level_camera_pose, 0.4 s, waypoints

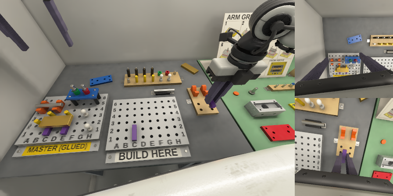R 245 328 255, 0 100 1, 100 0 7, 15. L -333 167 365, 0 100 0, 98 0 21, 128. Base. Head -12 51. Camera 1254, 0 78 63, 100 0 0
R561582314500600501600500507015 L417542341500600500598500521128 B500500500 E500500

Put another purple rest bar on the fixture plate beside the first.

R524580297500600500600500507000
